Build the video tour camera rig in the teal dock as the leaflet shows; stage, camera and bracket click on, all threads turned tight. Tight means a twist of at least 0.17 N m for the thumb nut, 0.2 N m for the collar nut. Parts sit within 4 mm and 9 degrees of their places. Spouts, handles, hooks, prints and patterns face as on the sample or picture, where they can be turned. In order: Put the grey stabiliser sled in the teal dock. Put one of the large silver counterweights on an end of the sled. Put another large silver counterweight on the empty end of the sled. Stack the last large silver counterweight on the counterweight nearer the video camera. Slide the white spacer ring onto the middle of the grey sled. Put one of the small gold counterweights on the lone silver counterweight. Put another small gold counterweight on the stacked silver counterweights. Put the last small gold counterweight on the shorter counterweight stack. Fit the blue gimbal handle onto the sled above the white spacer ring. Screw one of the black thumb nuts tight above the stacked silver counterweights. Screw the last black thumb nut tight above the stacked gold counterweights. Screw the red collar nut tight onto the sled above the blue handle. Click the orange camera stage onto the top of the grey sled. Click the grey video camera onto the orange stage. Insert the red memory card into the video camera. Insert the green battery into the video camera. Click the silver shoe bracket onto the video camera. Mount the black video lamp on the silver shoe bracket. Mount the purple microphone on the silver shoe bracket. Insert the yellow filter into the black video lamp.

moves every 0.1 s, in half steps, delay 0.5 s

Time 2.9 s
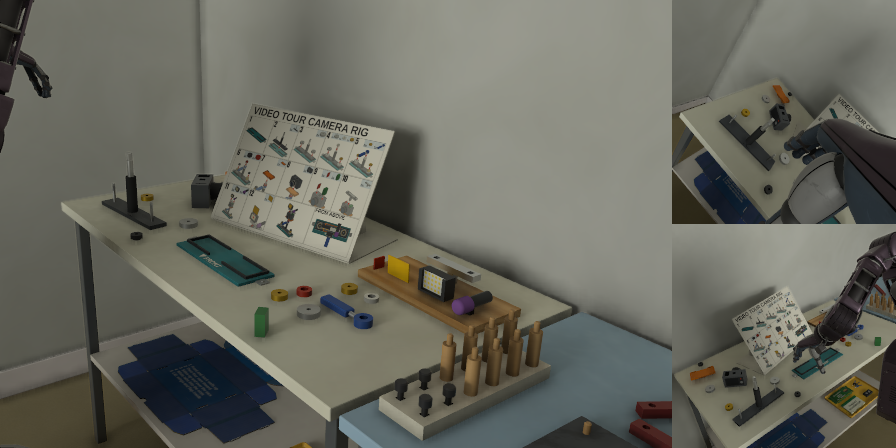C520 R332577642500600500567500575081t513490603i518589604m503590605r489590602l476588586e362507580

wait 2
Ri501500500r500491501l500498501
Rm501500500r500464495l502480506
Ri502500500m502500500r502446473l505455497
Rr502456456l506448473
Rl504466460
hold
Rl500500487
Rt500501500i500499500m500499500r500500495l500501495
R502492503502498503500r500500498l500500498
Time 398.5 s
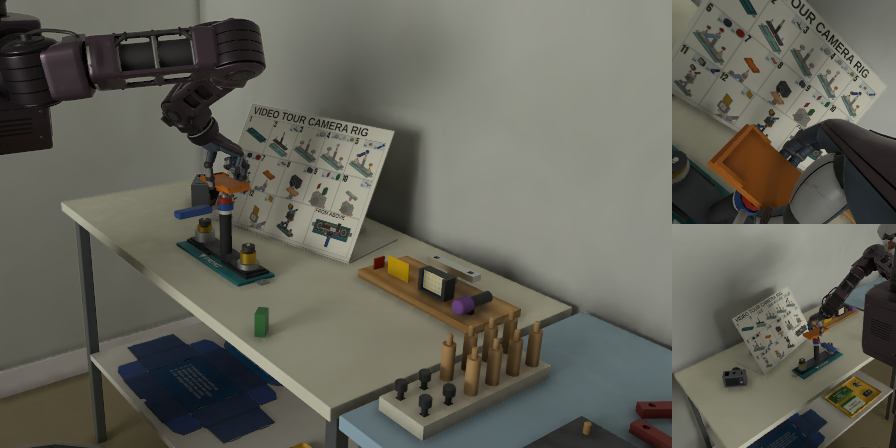C520 R440616625501600500578499563047t513511604i520571605m505571605r492536547l482535543e454540560

R500514500
R500504500
R498496501
R497492499
R497492499
hold
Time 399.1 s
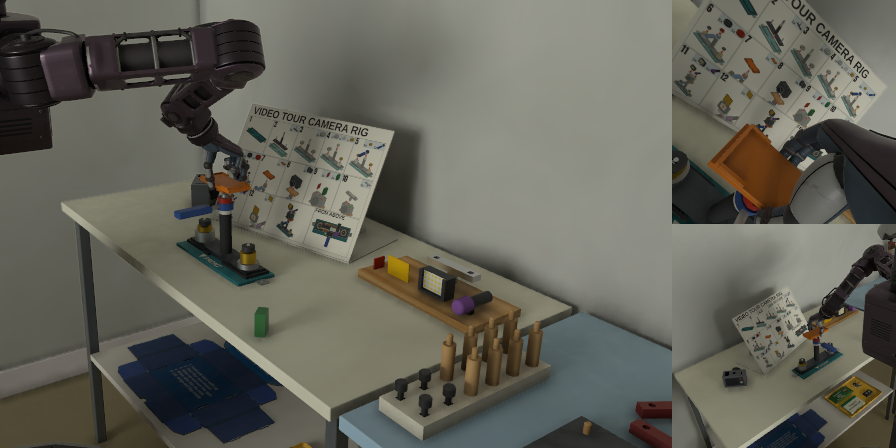C520 R440616625501600501578499563047t512511604i520571605m505571605r492536547l482535543e454541560

hold
Rt505540486m499478494
hold
Rt505536489i498481497m499480495
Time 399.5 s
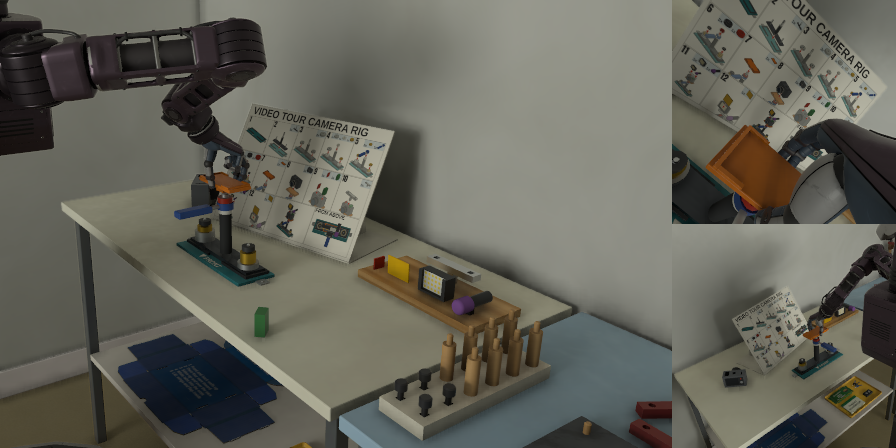C520 R440615625500600500578500563048t512511604i520571606m506571605r492536547l482535543e454540559

R498502501t504533490i498483497m499482495
R498504501t503532492i499484498m499483496e497496507
Rt502530492e497496507
Rt502529493i499485499m500485497
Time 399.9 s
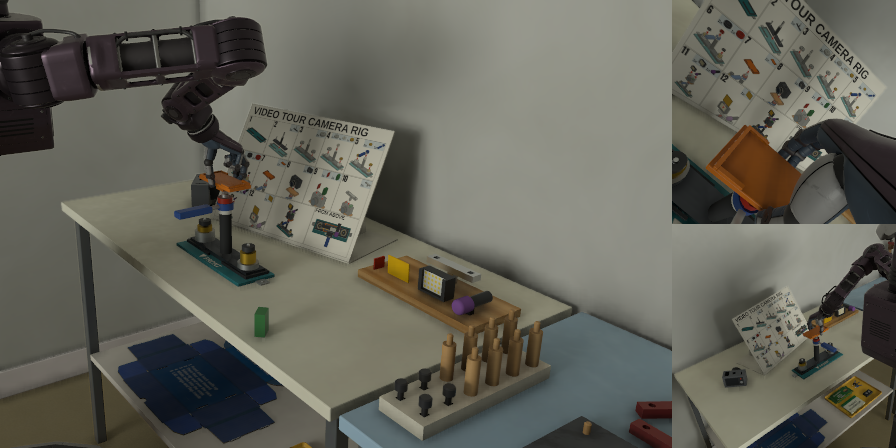C520 R440614625500600500578500563048t512511604i520571606m506571605r492536547l482535543e454539559

Ri499486499
Rt501528494
Rt501527494
hold
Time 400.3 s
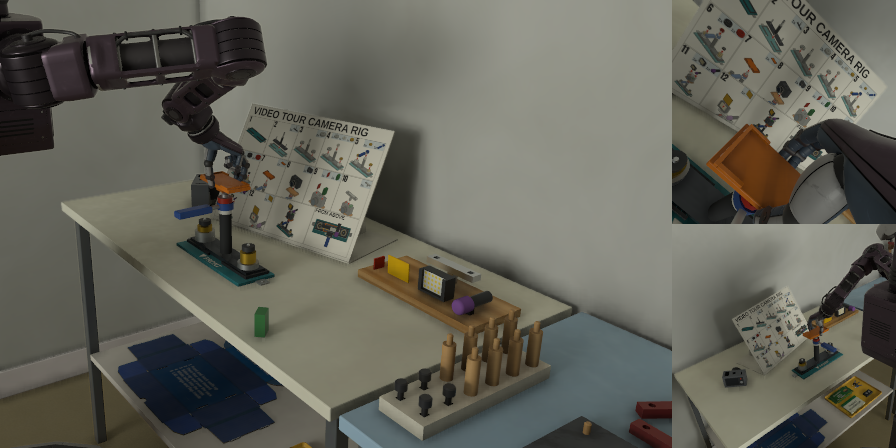C520 R440615625500600499578500563048t513511605i520571605m505571605r492536547l482535543e454539560

Rt501521496i499490499m500489498
Rt500507500i500497500m500496500
Rt500499500i500501500m500501500
Rt500497500i500503500m500503500
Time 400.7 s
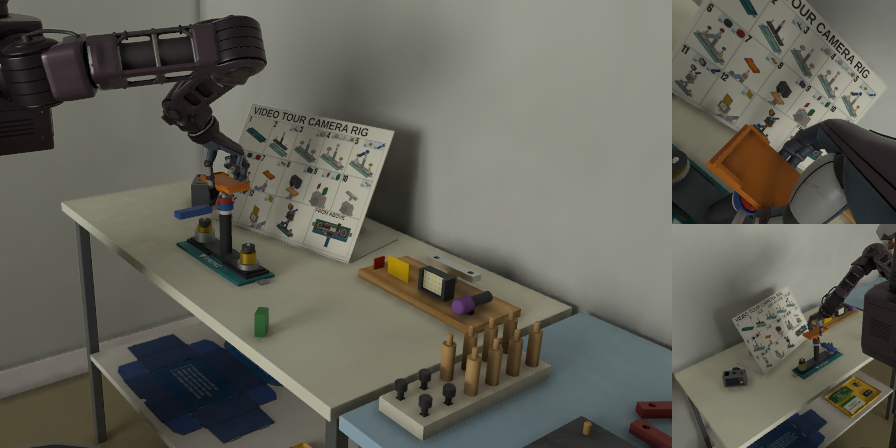C520 R440615625500600499578500563048t513510605i520571606m505571605r492536547l482535543e454539560

Rt500496500i500505500m500505500
Rt500491499i500509500m500508500r500500501l500500501
Rt500494500i500505500m500505500r500498505l500499504
Rt500497500i500499500m499500500r500499504
R497498499t500501500l500499502
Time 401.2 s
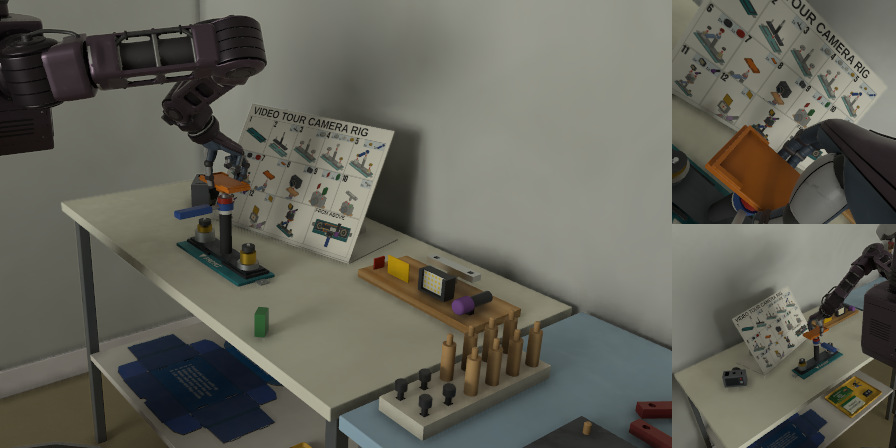C520 R440615625500600499578500563052t513508605i520572606m506572605r492536547l482535543e454539560

R497486499m500498500r500498503l501499503
R497474499r500498503
R498478501
Rl500500501
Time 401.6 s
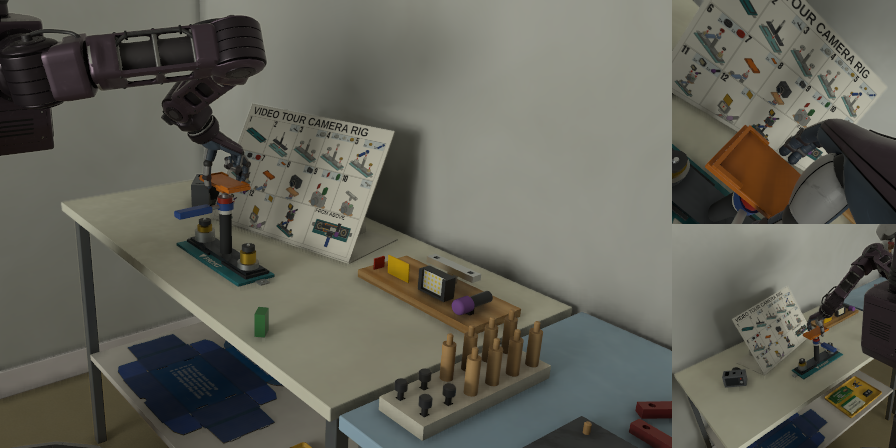C520 R440615625500600499578500563066t513501604i520579606m506579605r492535550l482534545e454539560

Rr500501501l500500501
Rt500507500i500496500m500494500
Rt500513500i500490500m500488500
Rt500513500i500490500m500488500
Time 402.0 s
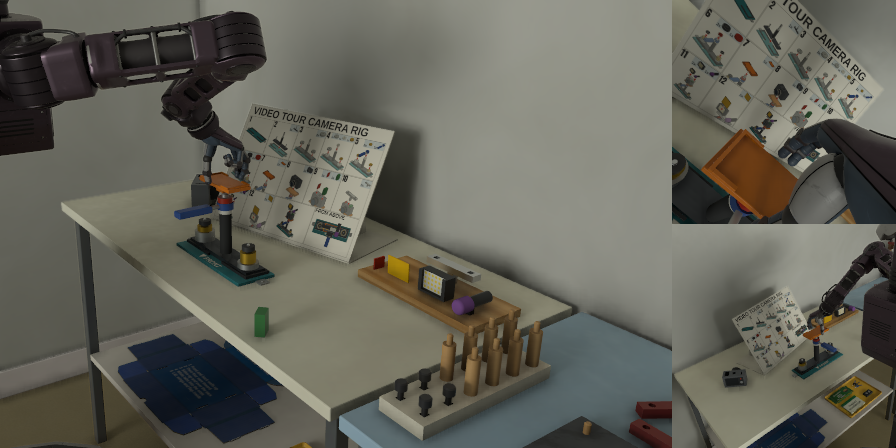C520 R440612625500600500578500563061t513502604i520576606m505576605r492533554l482533549e454537559

Rt500510500i500489500m500489500
Rt500503500i500495500m500495500
Rt500502500i500495500m500497500
Rt500502499i500497499m500498499
Rt500511498i500493498m500494498r500500499l500500499
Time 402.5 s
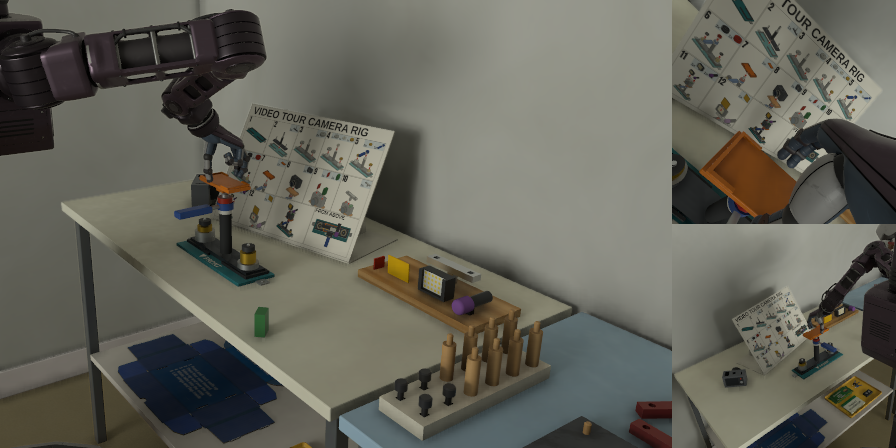C520 R440612625500600500578500563051t513508604i520572606m505571605r492534555l482533550e454537559

Rt500503500i500498500m500498500r499500500l500501500
R497504499t500508498i500496499m500496499r500500499l500500499
R497512499t500495501i500503501m500503501r500500501l500500501
R498516501
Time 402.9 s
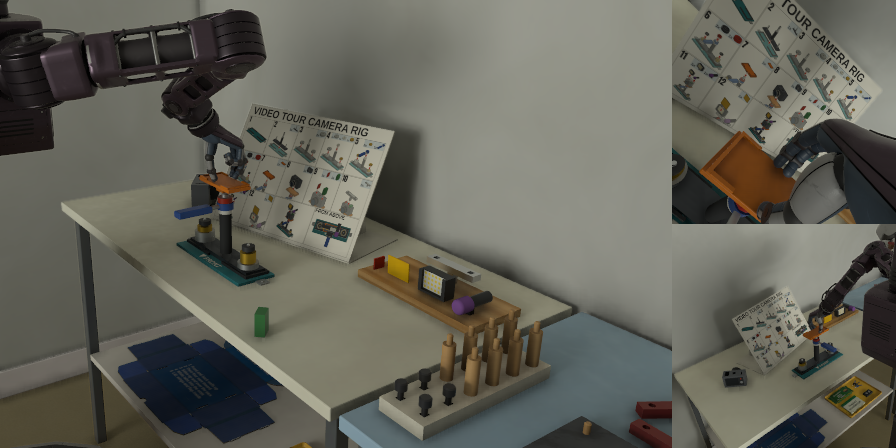C520 R440612625500600500578500563033t513516604i520562606m505561605r492534555l482533550e454537559

R498516501
R497522499t500494501i500505501m500503501
R497526499t500493502i501506501m500503501
Rt500492502i501507501m500503501
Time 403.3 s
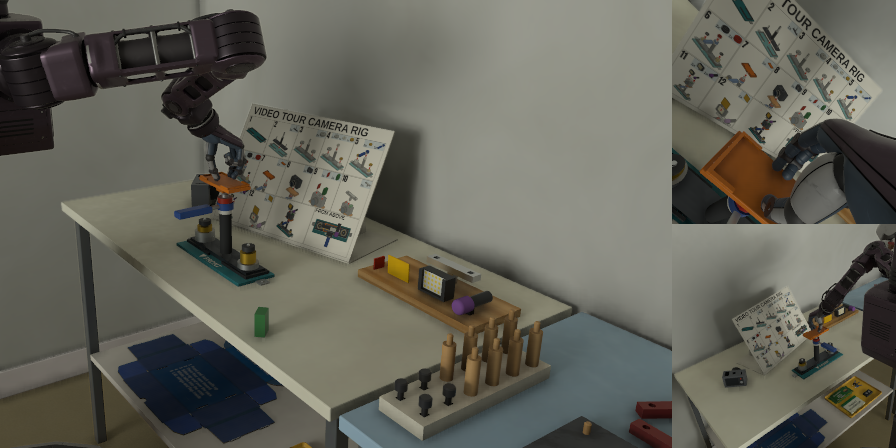C520 R440612625500600500578500563023t513523603i520558605m505558605r492534555l482533550e454537559

R498526501t500491502m500504501
Rt500489502i501508501
Rt500488503i501508502m500504502
Rt501487503i501508502
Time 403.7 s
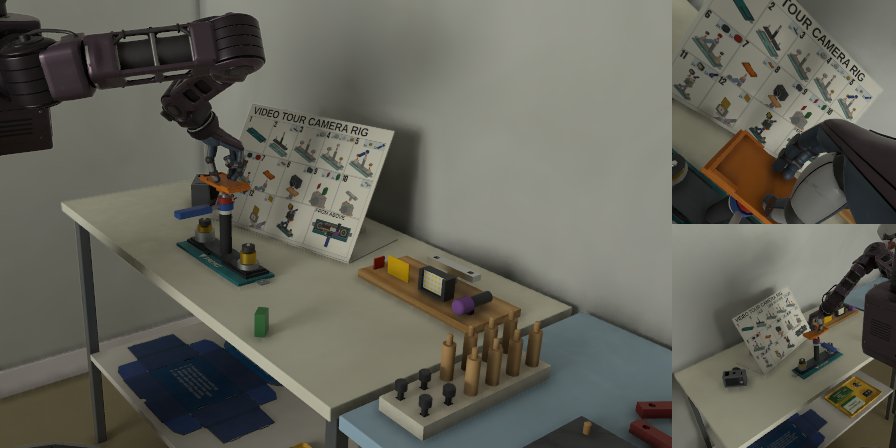C520 R440613625501600501578499563022t513523603i519556604m505559604r492534555l482533550e454538559

R500520500t501485503i501508502
R500512500t501484502i501508501
R499504498t501483501i501508501
R497496499t501484501m501503501
R496492498t501477498i500514499m501514500
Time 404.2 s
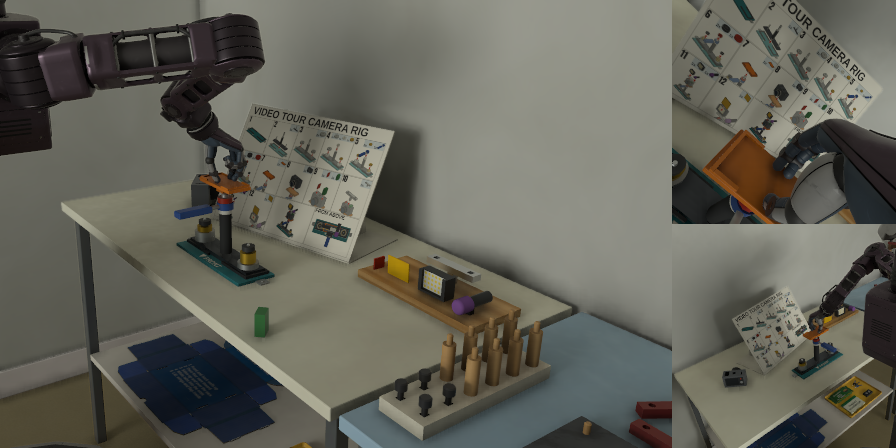C520 R440613625501600501578499563023t512524603i520559605m505560605r492534555l482533550e454539559

R497492499t500488499i500517498m501519499
Rt500496499i499509499m500512499
Rt499503500i499501500m499504499
R498506501i500496500
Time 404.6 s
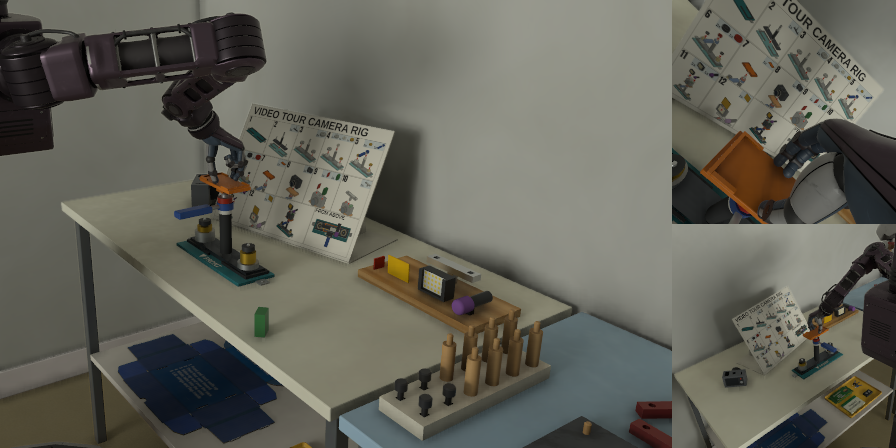C520 R440613625500600500578500563038t513513605i520565606m505562606r492534555l482533550e454538559

R498520501m500498500e500508507
R498524501t500505500i500495500m500495500
Rt500505500i500494500m500495500
Rt500505500i500494500m500495500
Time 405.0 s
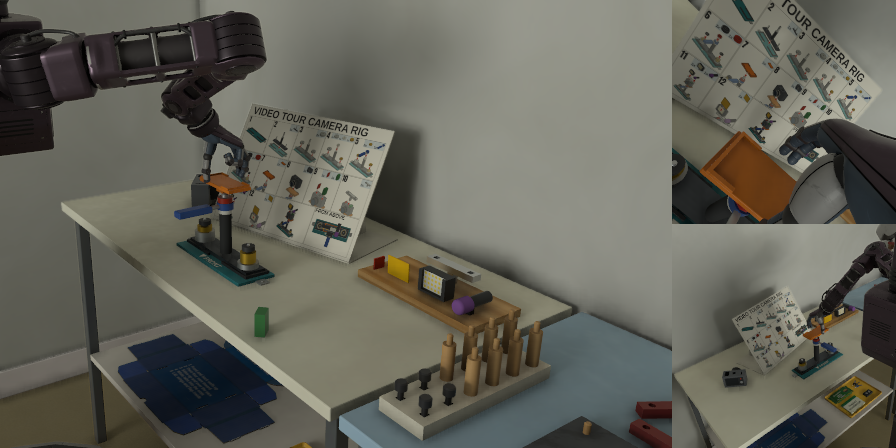C520 R440612625500600500578500563066t513500604i520579605m506578605r492534555l482533550e454537558

Rt500505500i500494500m500495500
Rt500505500i500500501m500495500
Rt500501500i500499500m500499500
Rt500510500i499494500m500496499r500500499l500500499
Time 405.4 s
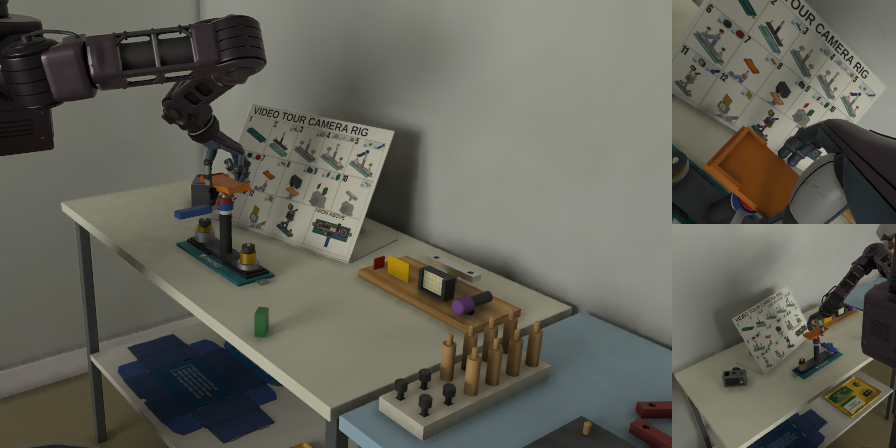C520 R440615625500600499578500563058t513504604i520574605m505574605r492534555l482533550e454539559

Rt501519498i499488499m500491498r500500497l501500498
R496500500t502525496i499486499m500488498
Rm500488498l501500498
R496498500t502524495i499485498m499487497r500500498l500500498
R496494500r500500498
Rr500500498l500500498
hold
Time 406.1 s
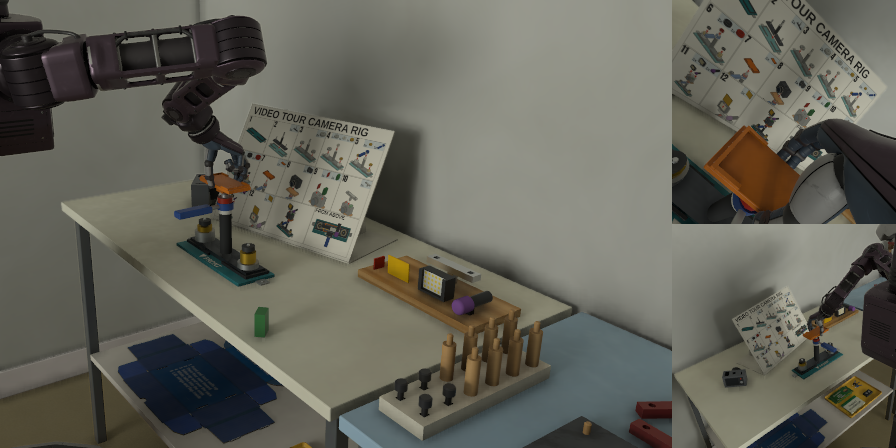C520 R440615625500600500578500563050t512509605i520571605m505571605r492534554l482533549e454539560

Rr500500498l501501498
hold
hold
Rt501513499i499493500m500494499
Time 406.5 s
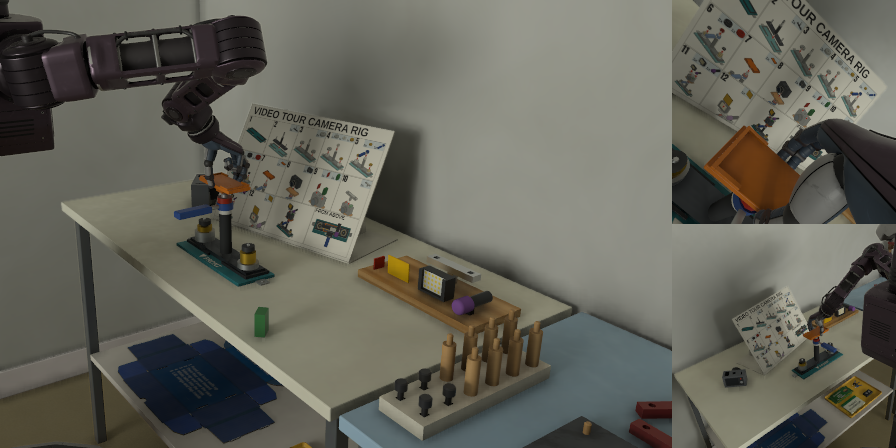C520 R440615625500600499578500563048t513509604i520570605m505570605r492533551l482533547e454539560

Rt500501500i500500501m500499500r500500501l500499501
Rt500498500i500502500m500502500
Rt500496500i500504500m500504500
R497496499t500491500i500508500m500508500r500500501l500500501
Rt500492500i500507500m500508500r500500502l500500502
Rt500496500i500502500m500503500l500500502
Rm500499500l500500503
R498494501r500500502
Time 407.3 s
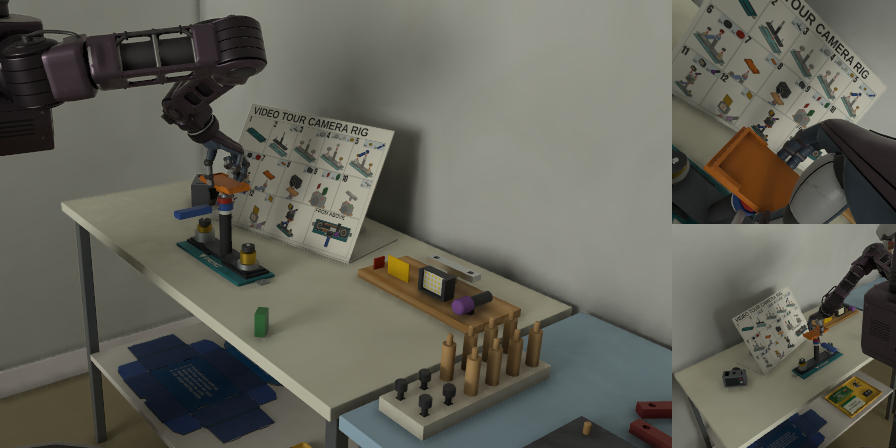C520 R440615625500600500578500563053t512508605i520572606m505572605r492533550l482533546e454539560

R498480501
R498458501t500503500i500501500m500499500r499501503l500500501
R497438499t501511500i500497500m500495499r499501501l500500499
R497426499t500502500i500501500m500499500r500500501l500500501e491448482
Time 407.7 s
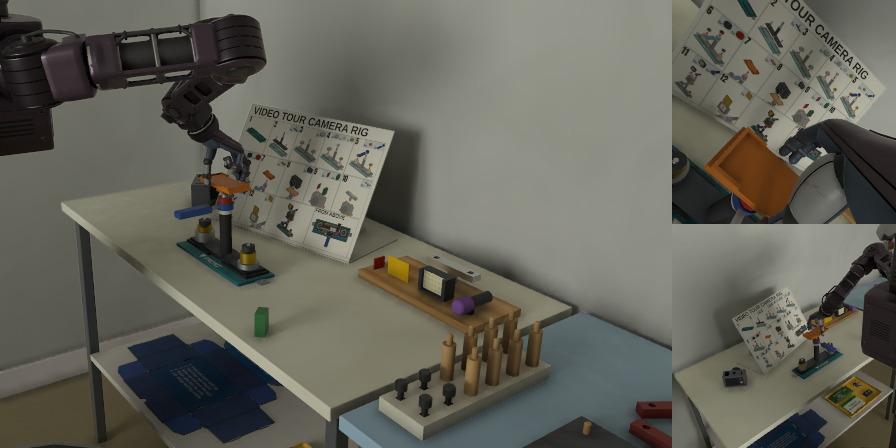C520 R440614625500600500578500563066t512500605i520579606m505579605r492533552l482533547e454538559

R496430500t501510500i500495500m500494500r500500499l500500499e489448486
R497448502t500496500i500499500m500501501r500500501l500500501
R498474501m500501500
hold
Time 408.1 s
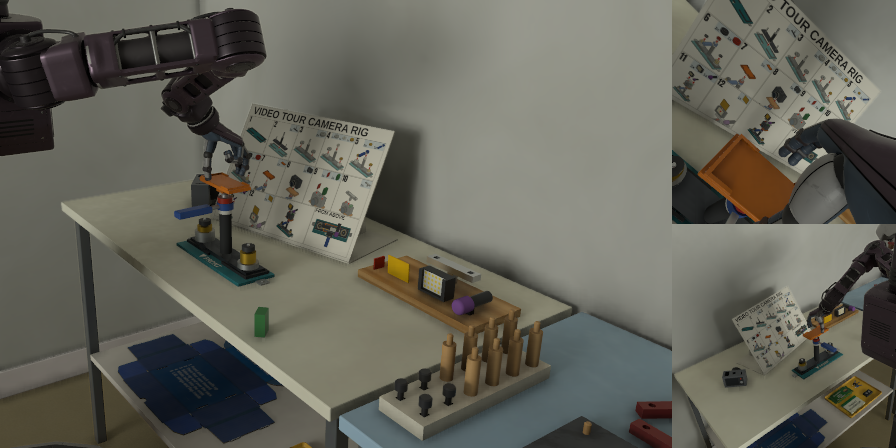C520 R440609625500600500578500563063t512502605i520578606m505577605r492534554l482533549e454536558

R498498501
hold
B500501500
B501507504
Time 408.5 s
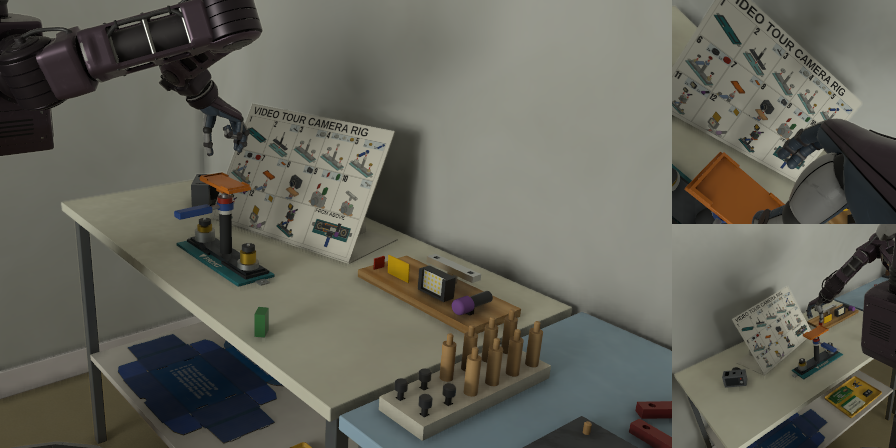C520 R440597625500600500578500563054t513508605i520575606m505574606r492534555l482533549e452527555

B502518511
B504532519
R493500509 B505544526
B505552531
B505558534
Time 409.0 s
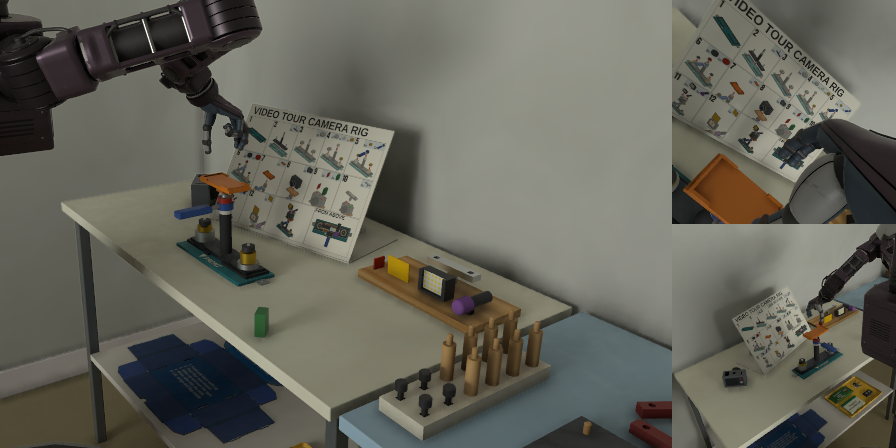C520 R440597625500600500578500563060t513503605i520575606m505576605r492534556l482533550e452526555

B506563537
B506563537
B506560536
B505554532
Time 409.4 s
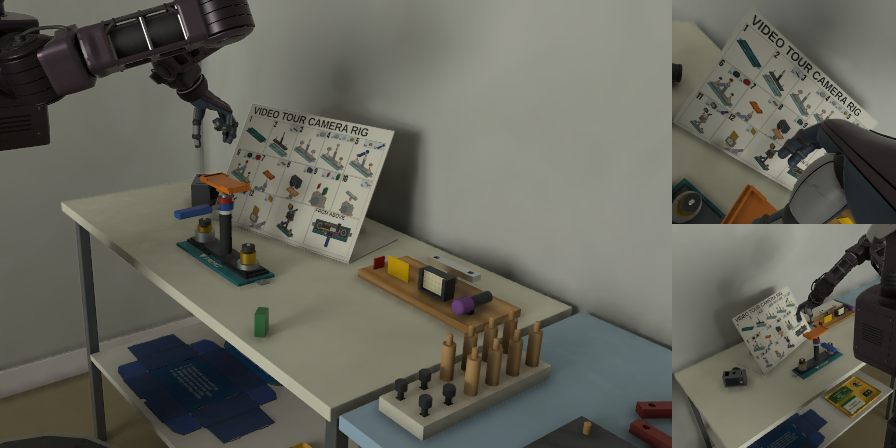C520 R430597641500600500574500567060t513503605i520575606m505576605r492534556l482533550e446526572

B504547528
B503536521
B503523514
B502510507
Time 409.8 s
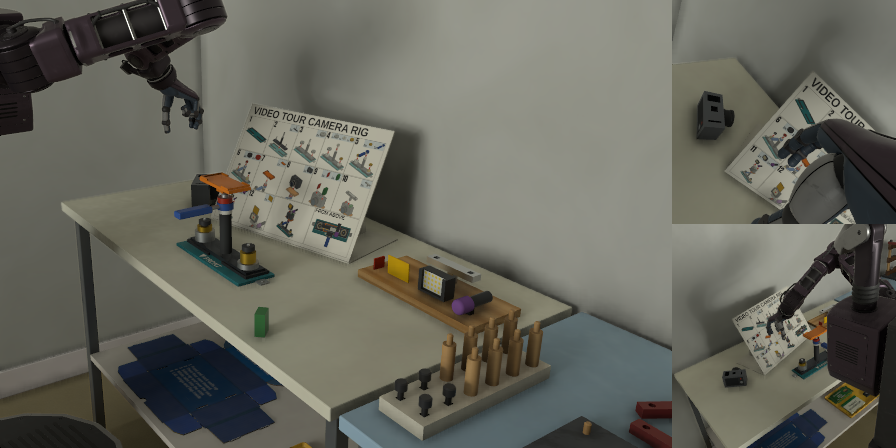C520 R407597672500600499566500575060t513503605i520575606m505576605r492534556l482533550e430526605

hold
hold
hold
hold
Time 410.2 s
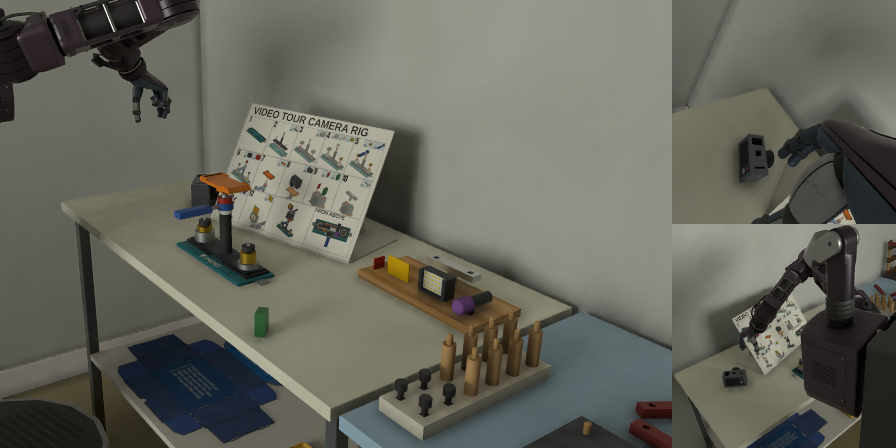C520 R385597695501600499560500580060t513503605i520575606m505576605r492534556l482533550e415526630

hold
hold
hold
R506488506500506500500
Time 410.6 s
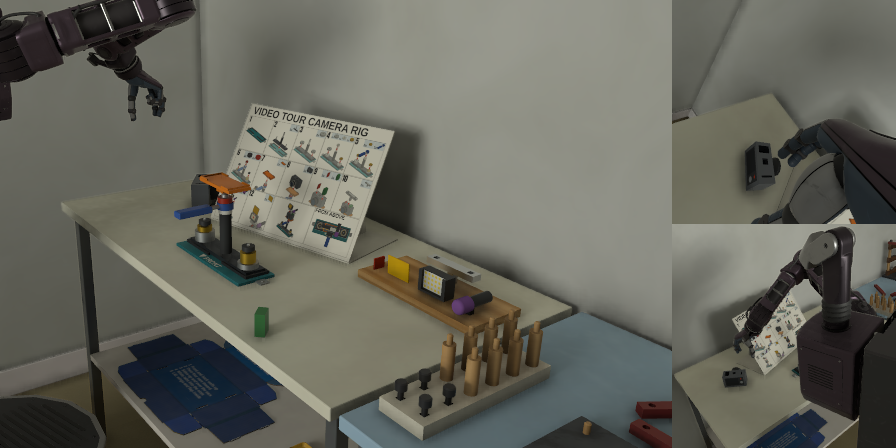C520 R383597698500600500559500581060t513503605i520575606m505576605r492534556l482533550e413526633

R516482516500516500500
R529498529500526500500
R540524536500534500500e489514532
R545540540500540500500e480510545
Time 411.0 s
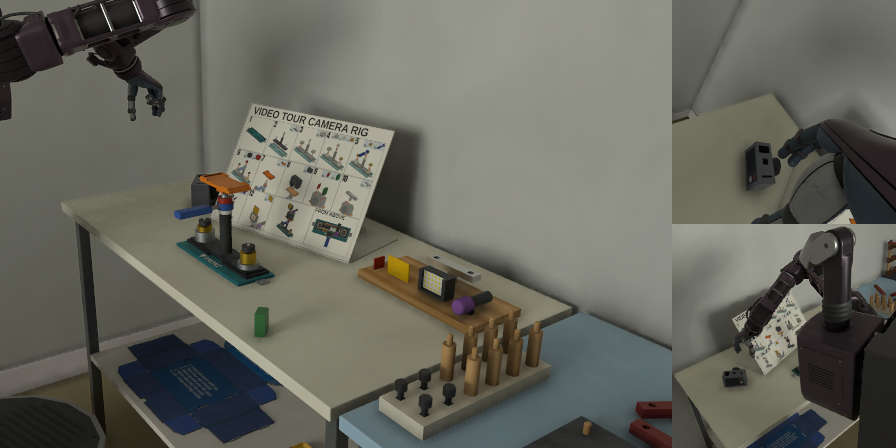C520 R383597698500600500559500581060t513503605i520575606m505576605r492534556l482533550e413526633

R548544541499540498500e478512548
R547544544501542497500e479524550
R546544542502540499500e481534546
R545548540502540499500
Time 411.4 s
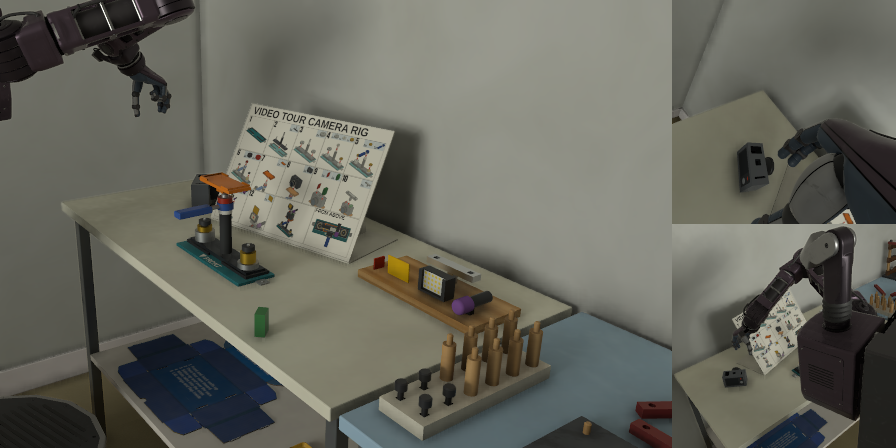C520 R386595700500600500566500575060t513503605i520575606m505576605r492534556l482533550e412526635

R544552539502540499500
R543560537502540499500
R540570536502540499500
R537584534501538497500
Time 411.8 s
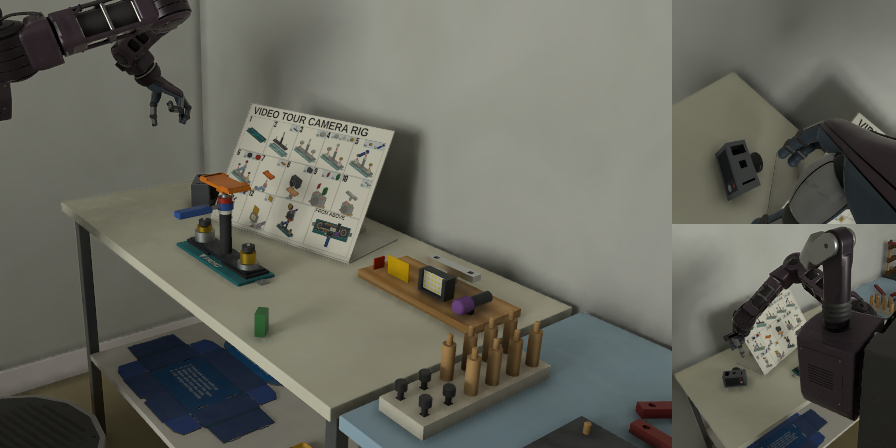C520 R396603709500600499584501554060t513503605i520575606m505576605r492534556l482533550e408529644

R530594526499536498500
R518588517500528500500
R507570508502518499500
R501540502
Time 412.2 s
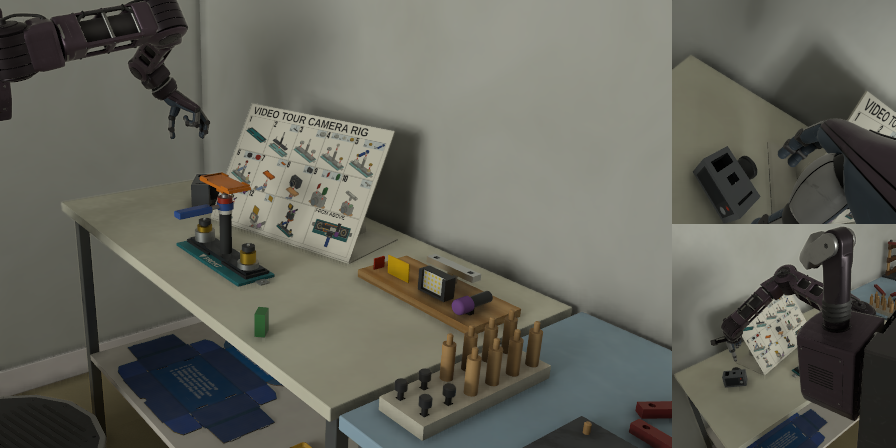C520 R406614717499600500596501529060t513503605i520575606m505576605r492534556l482533550e404539653

hold
hold
hold
hold
